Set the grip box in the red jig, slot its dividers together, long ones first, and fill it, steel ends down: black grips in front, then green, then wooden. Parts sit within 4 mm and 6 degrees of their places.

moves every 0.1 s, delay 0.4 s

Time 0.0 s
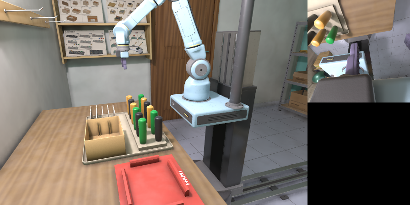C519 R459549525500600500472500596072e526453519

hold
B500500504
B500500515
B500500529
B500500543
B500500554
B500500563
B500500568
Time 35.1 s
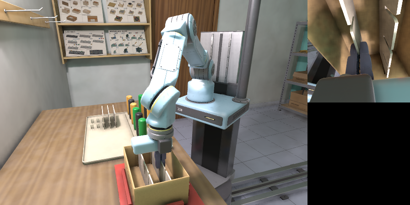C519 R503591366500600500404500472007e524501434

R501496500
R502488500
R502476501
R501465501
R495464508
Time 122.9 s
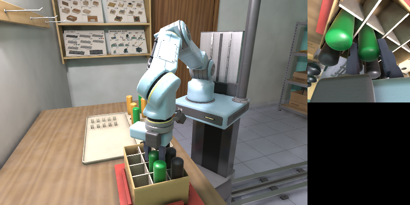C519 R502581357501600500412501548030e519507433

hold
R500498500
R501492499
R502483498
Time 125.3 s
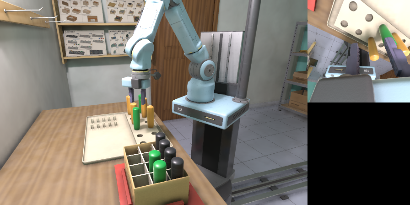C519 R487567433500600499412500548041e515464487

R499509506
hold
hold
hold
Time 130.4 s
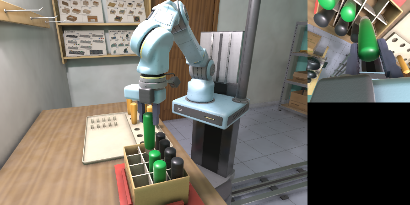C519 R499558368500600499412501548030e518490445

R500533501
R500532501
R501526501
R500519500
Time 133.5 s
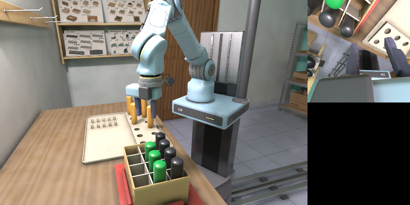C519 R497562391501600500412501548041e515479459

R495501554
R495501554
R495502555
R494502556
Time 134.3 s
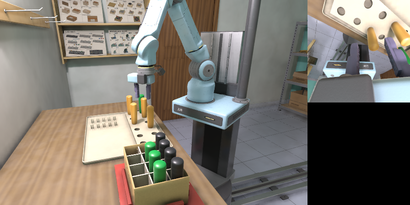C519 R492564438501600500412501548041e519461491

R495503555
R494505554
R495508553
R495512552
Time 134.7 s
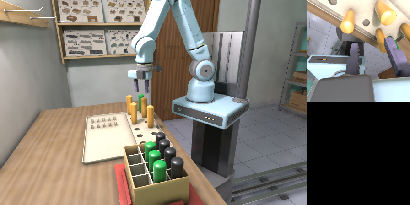C519 R490565462500600500412500548041e525456503

R496515544
R497516528
R499514513
hold
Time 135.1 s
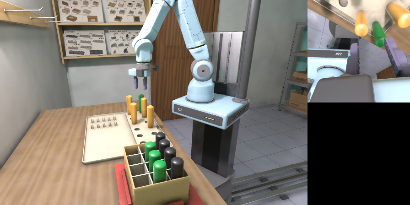C519 R487569489500600500412500548041e529454515

R500502501
hold
hold
R500506500
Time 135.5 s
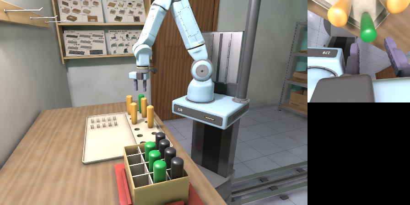C519 R486574497501600500412501548041e525455518

R500512500
R500519500
R501523501
R500521501
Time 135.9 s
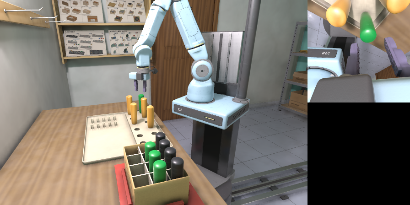C519 R486575497500600500412500548041e525456518

R498514501
R499507501
hold
hold
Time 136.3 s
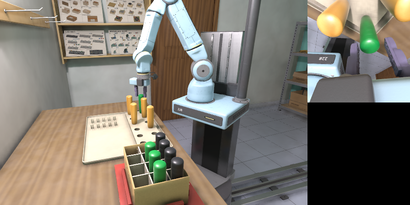C519 R486583497501600500412501548041e517459516

hold
R500500500500500500485
hold
hold
hold
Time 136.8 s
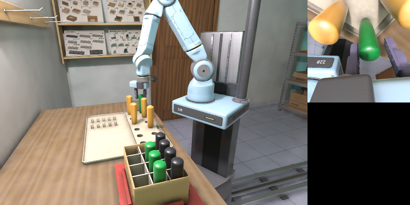C519 R486586497500600500412500548041e513461515

hold
R500500500500500500494
R500495500
R499488500e511494507
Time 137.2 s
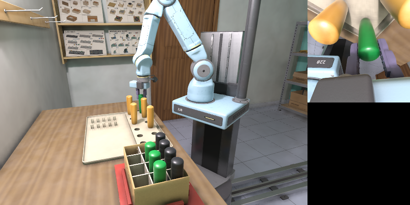C519 R486586497500600500412500548030e513461515

R499475500e523488510
R499461500e537482509
R500451499e546480505
R500448499500500500500
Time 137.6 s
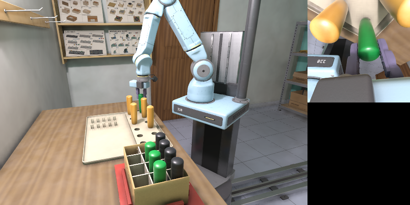C519 R486584497500600500412500548030e514461515

R500450492
R501455480
R502467466
R503482454
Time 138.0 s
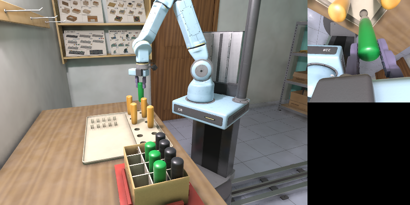C519 R486567497500600500412500548030e529454519

R503493448
R503497447
R504497446499500500500
R504497446
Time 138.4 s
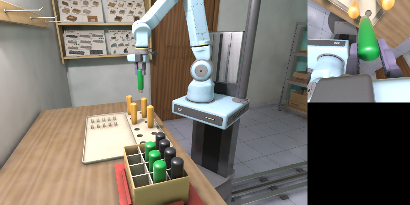C519 R487550486500600500412500548030e544449514

R504497446
R504497447e474510483
R504497446
R504498447
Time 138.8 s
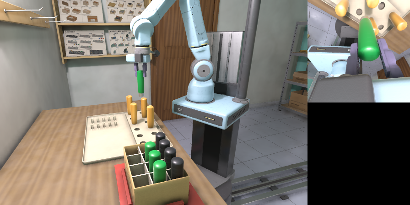C519 R489548460500600500412500548030e536452508

R505498447
R504497447500500500500
R504497447
R504497446
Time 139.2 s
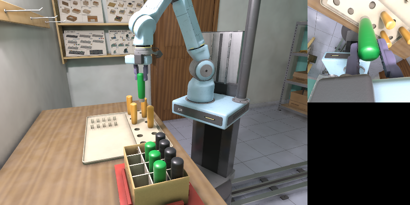C519 R490546440500600500412500548030e527455502

R504497447
R504497447
R504500447e489526461
R504505447
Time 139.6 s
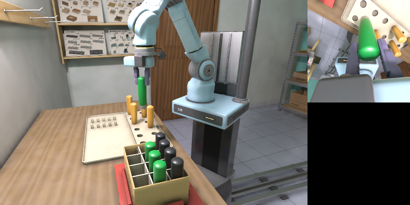C519 R493545413500600500412500548030e518464484

R504515454
R504528464
R502532477
R500527490
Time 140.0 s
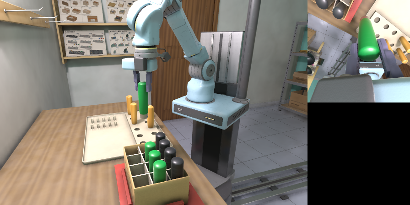C519 R495545390500600500412500548030e514475466

R500516498
hold
hold
hold
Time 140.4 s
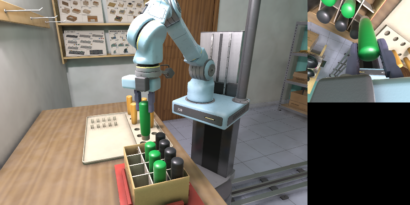C519 R496557379500600499412500548030e512485455

hold
R500506500
R500514501501500499500
R501523501
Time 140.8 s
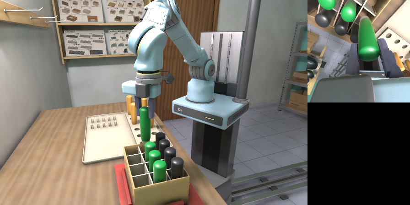C519 R496558379500600499412500548030e512485455

R501529500
R501533500
R500533500e490514495
R500526501
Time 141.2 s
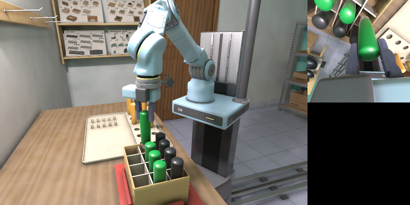C519 R496564379501600500412501548030e511487454

R500519500
R500512500
R500508500
R500504501
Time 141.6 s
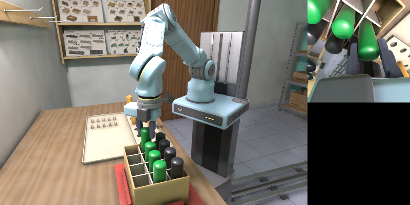C519 R496576379501600500412501548030e508492452

hold
hold
R500501500
R500501500500500500511
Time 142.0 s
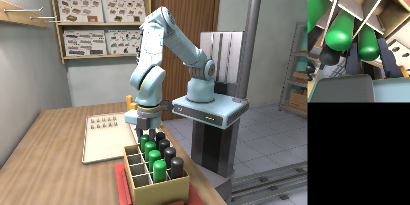C519 R496581379501600500412501548030e507495450

hold
hold
hold
R500499500
R501493499
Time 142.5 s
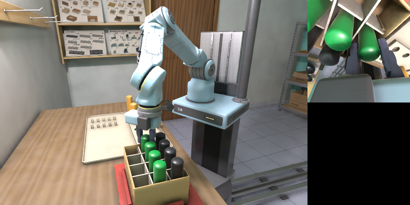C519 R496581379500600500412500548035e507494450

R502484498
R502473498
R501465502
R501467514499500500500
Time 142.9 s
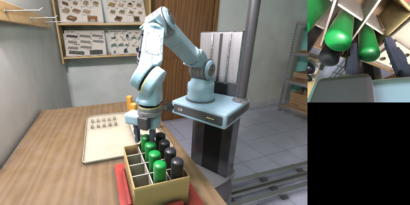C519 R496581379501600500412501548041e507495450

R501475527498500501500
R501485539497500502500
R502492544497500502500e502471540
R502496547497500501500
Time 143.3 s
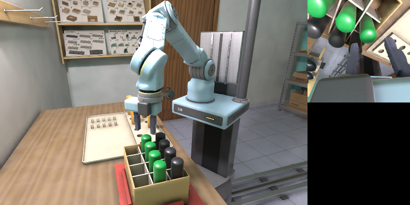C519 R497569380500600499412501548041e509489453

R502499548496500501500
R502501549496500502500
R502502550497500502500
R502503551497500502500
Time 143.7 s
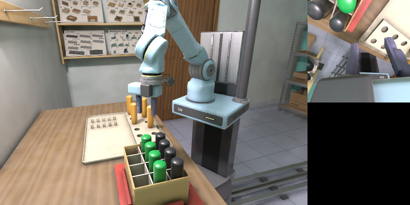C519 R498563397498600495412500548041e511476467

R502504551496500502500
R502506550496500502500
R502509549497500502500
R502512547497500502500
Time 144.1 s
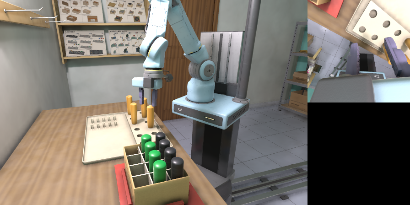C519 R498564419495599489412500548041e515465484

R502515542497500502500
R502516528498500502500
R501515514
R500509505500500500500
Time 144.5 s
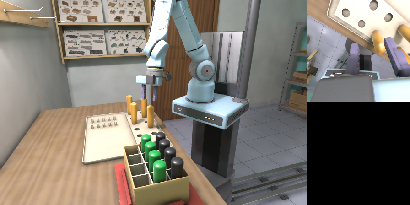C519 R499568441492598484412500548041e522458498

R500503502
hold
hold
R499506500
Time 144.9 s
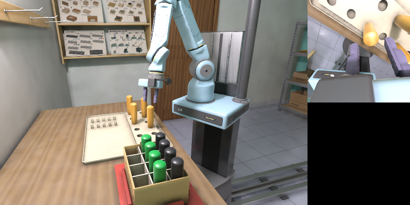C519 R499574451490598481412500548041e523457502

R499513501
R499519501
R498522501
R498519501
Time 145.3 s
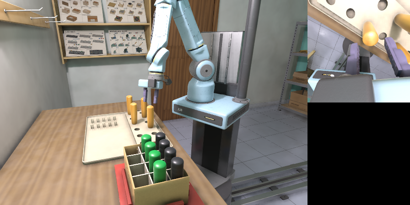C519 R499575452490598481412500548041e522457501

R498513502
R499506502
hold
R500500500
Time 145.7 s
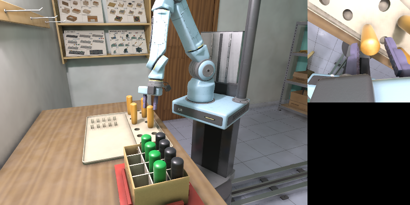C519 R498584452490598481412500548041e519461492

hold
R500500500500500500485
R500500500
hold
hold
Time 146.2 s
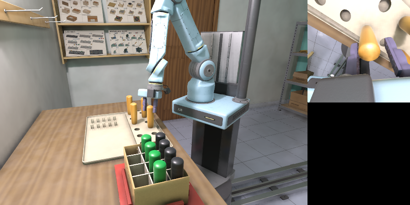C519 R498586452490598481412500548041e518462490

R500499500
R500492500
R499482499500500500494
R499469499
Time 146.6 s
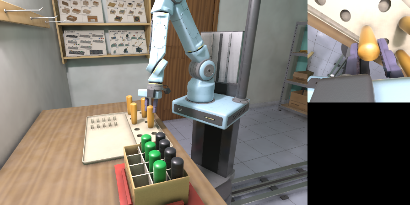C519 R498586452490598481412500548030e518462490

R499461498e520485533
R499457490e525486522
R499459475
R498464463
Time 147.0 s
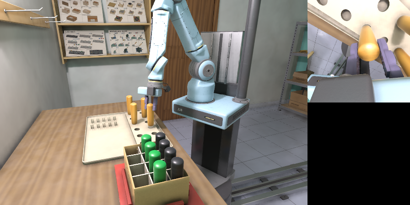C519 R498582452490598481412500548030e519460495

R497471455
R497479450
R497484447
R498487447
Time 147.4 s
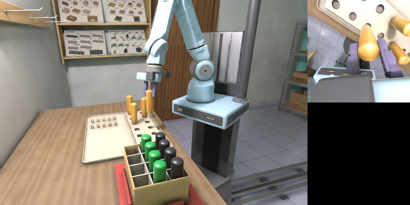C519 R498564447490598481412500548030e528454505

R498488446
R497490447
R497491447e484519467
R498491446e485521465
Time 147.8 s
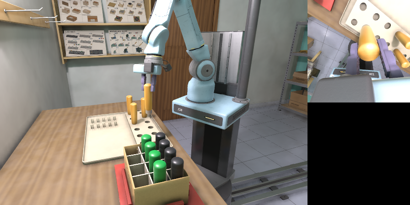C519 R497553423490598481412500548030e524458493

R498491446
R498491446
R497492446
R497494446
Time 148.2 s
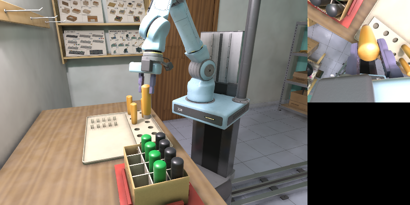C519 R496548402490598481412500548030e519464482

R498496446500500501500
R498501450
R498505454
R497510458
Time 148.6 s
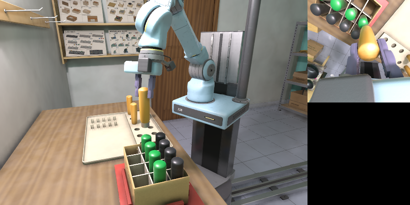C519 R495544376490598481412501548030e516478460

R498521463
R499531469
R499530480
R499522492
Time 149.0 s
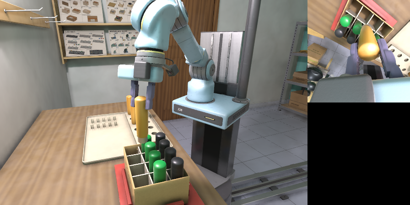C519 R495544356490598481412500548030e519490444

R499510500
hold
R500499500
hold
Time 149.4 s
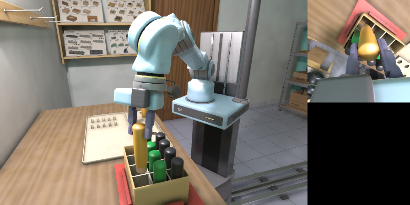C519 R494556343490598481412500548030e522509430

hold
R500508501
R500517501
R500527501
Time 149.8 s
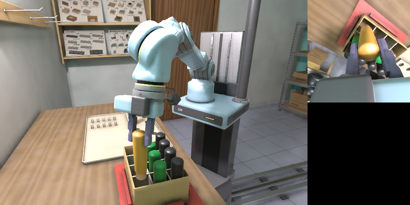C519 R494558343490598481412500548030e522509431

R501531501
R501528500e492510500
R500520500
R500511501
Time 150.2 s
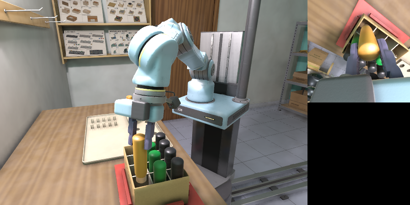C519 R494563343490598481412500548030e520510431

hold
R500499500
hold
R500501500
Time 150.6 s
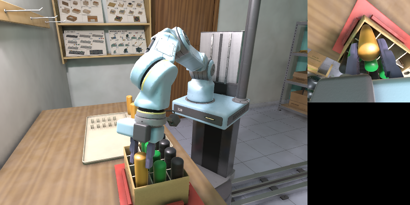C519 R494573343490598481412500548030e518513431

R500505500
R500510499
R500512499
R500512500
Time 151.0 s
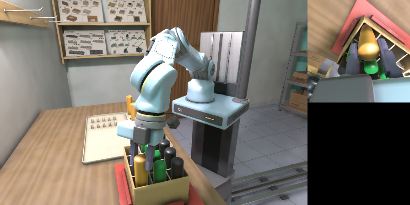C519 R494574343490598481412500548030e518513431

R500510501
R499508500
hold
R500502500
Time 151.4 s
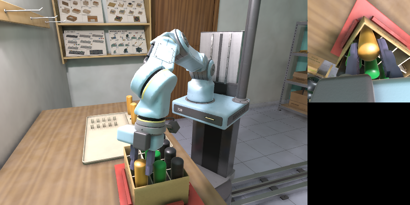C519 R494578343490598481412500548030e517515430

hold
hold
R500500500
hold
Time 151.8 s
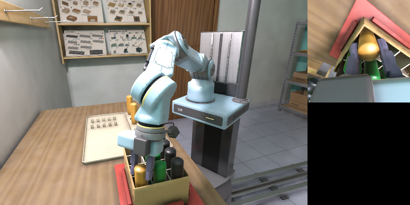C519 R494581343490598481412500548030e517516430

hold
hold
R500500500500500500511
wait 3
R500498499
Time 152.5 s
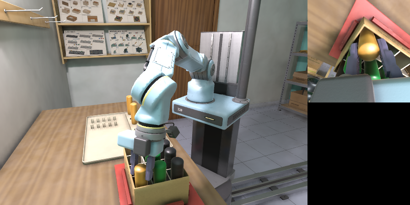C519 R494581343490598481412500548030e517516430

R502492499
R503482499500500499500
R501470499
R499466505
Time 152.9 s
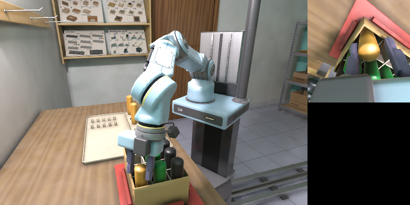C519 R494581343490598481412500548041e517516430

R498470519
R495477532501500499500
R494486541502500499500
R495494545502500499500
